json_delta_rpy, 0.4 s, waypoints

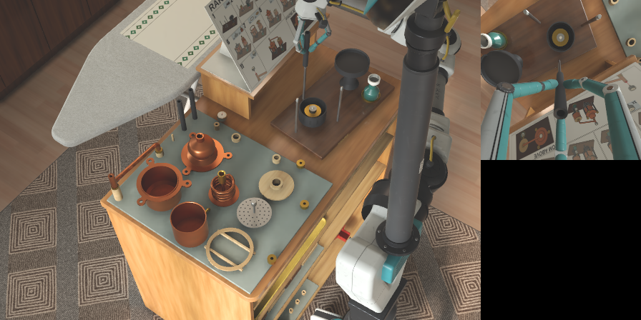R 542 -518 249, 4 0 -100, 90 43 4, 10, tips 0 -12 199, 9 5 199, -11 6 199. Base. Camera -146 678 1615, 37 -45 -81, -81 -58 -4

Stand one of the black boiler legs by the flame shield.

{"arm": {"position": {"x": -0.4, "y": 0.3, "z": -8.4}, "rotation": {"roll": -0.4, "pitch": -0.5, "yaw": 0.0}, "grip": 0.00, "thumb": {"thumb_x": -1.0, "thumb_y": 6.3, "thumb_z": -2.2}, "index": {"index_x": -12.6, "index_y": -5.0, "index_z": -5.0}, "middle": {"middle_x": 14.5, "middle_y": -7.1, "middle_z": -6.0}}, "base": {"forward": 0.0, "left": 0.4, "turn_left": 0.0}}
